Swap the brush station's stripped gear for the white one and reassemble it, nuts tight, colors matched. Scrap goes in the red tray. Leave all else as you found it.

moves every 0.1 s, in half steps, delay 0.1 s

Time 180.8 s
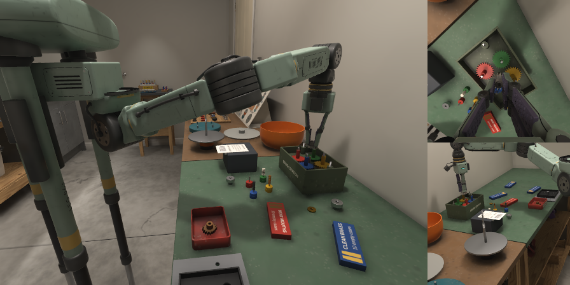C521 R578561415500600500587500450013e509513358

hold
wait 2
R500522500
R500542500500498500500
R500546500
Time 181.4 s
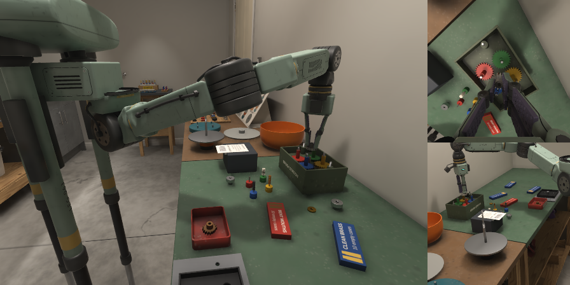C521 R578562415500600500587500450013e509514357

R500536500
R498530500
R500526500
R500524500
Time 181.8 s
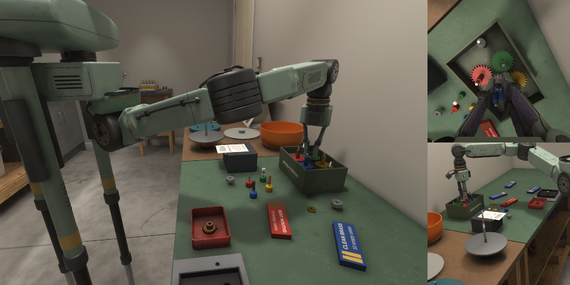C521 R578572415500600500587500451013e510518356

R500524500
hold
R500504500
hold
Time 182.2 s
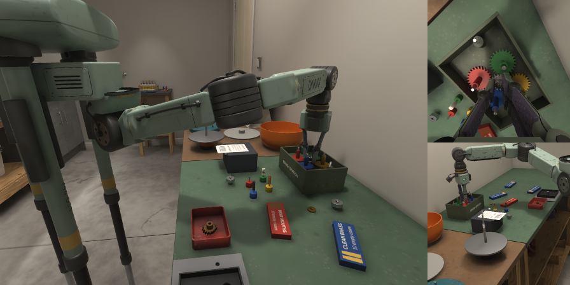C521 R578575415500600500587500451013e510520355

hold
hold
R500500500500500500515
hold
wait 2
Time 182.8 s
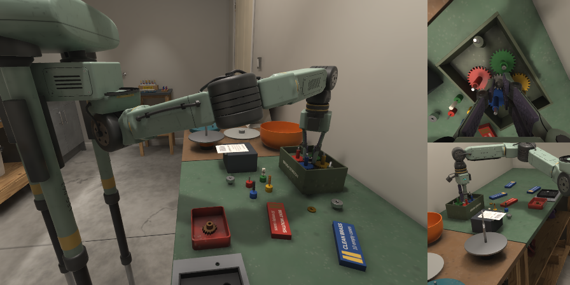C521 R578575415500600500587500451019e510520355

hold
hold
R500486500
R500460500
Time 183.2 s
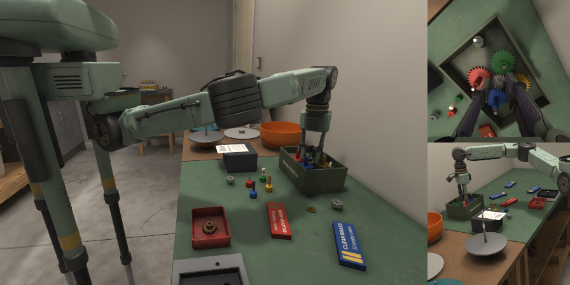C521 R578575415500600500587500451028e510520355

R500430498
R497406492
R488414467500502500504
R476440430500506500500
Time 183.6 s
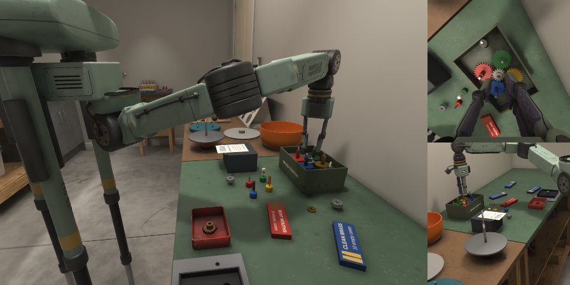C521 R578565414500600500587500451028e509514356

R469474401500508500500
R466492391500508502500
R464504391500508502500
R464514393500510502500
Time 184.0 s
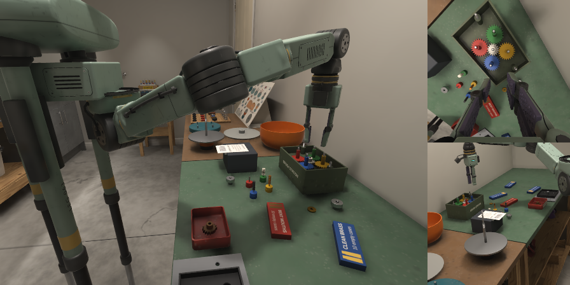C521 R572554396501600500585500447032e499510344

R469538405498510500500
R478570432498510500500
R487592457500508502500
R491602475500506502500
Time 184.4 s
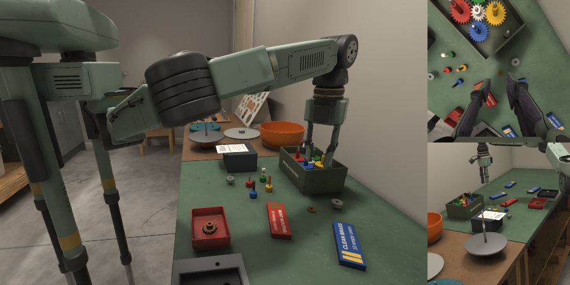C521 R566562376501600500580499441032e488513331

R495590487500504500500
R497566494
R500536498
R500516500
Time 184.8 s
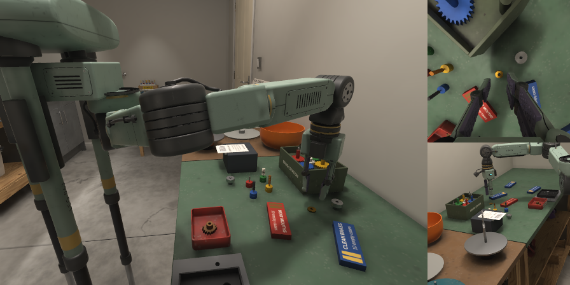C521 R564580372500600500579500438032e487522326

hold
R500502500
hold
hold
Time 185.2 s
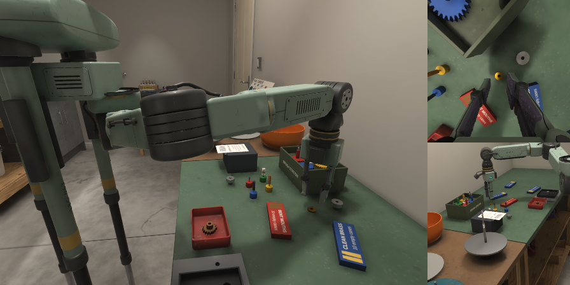C521 R564583373500600500579500438032e487523326

hold
hold
R500522500
R500542500
R500550500
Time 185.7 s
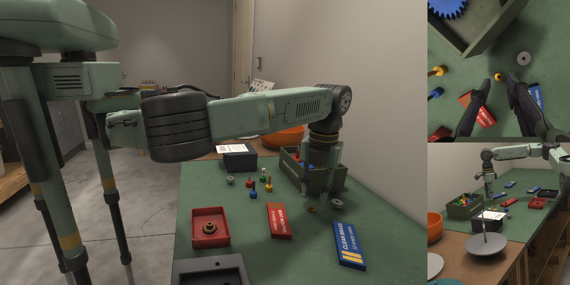C521 R564586372500600500579500438032e487524326

R500540500
R500524500
hold
hold
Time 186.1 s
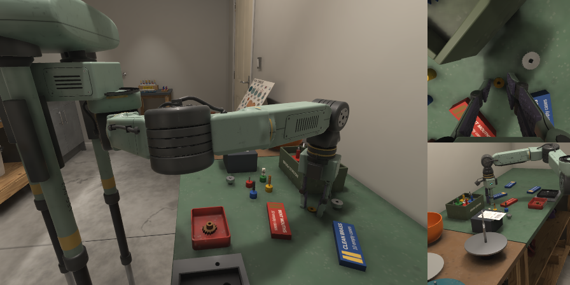C521 R564593372500600500579500438032e487528325

R500500500500500500468
hold
hold
hold
hold
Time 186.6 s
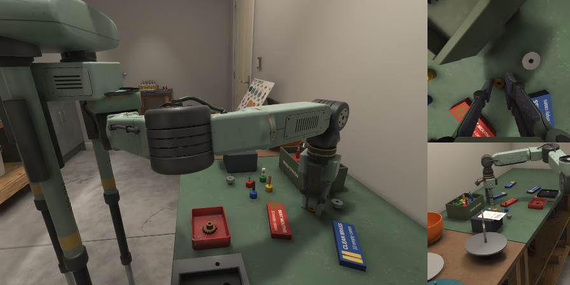C521 R564593373500600500579500438021e487528325

hold
hold
hold
hold
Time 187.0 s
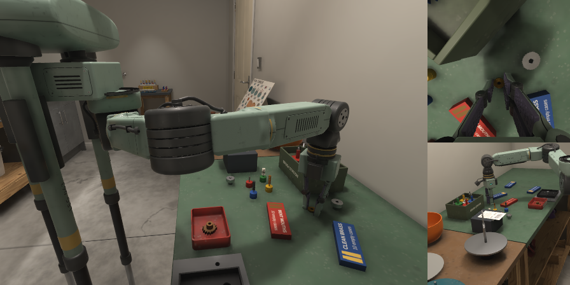C521 R564593373500600500579500438019e487528325

hold
R500478500
R500454500
R500426504
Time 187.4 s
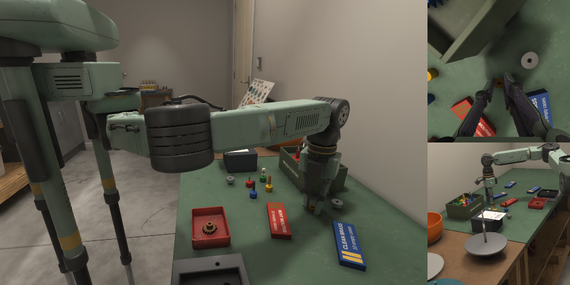C521 R564591373500600500579500438019e487527325

R503410508
R506402515
R509406525
R515422547
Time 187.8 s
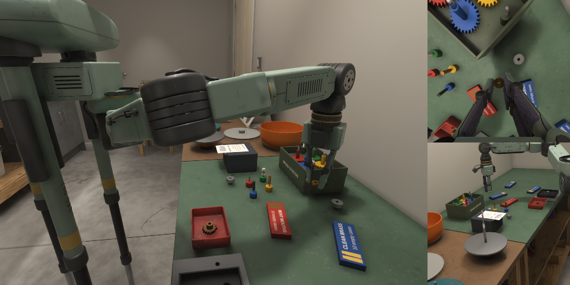C521 R565571375500600500578500438019e487518328

R524438568
R527466586
R531486595
R532498593
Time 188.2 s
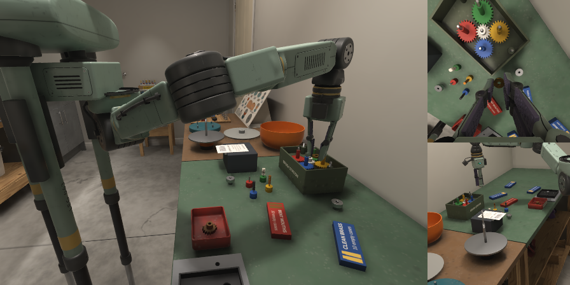C521 R570560390500600500579500438019e495512338

R532500593
R528500588
R524502576
R518510550
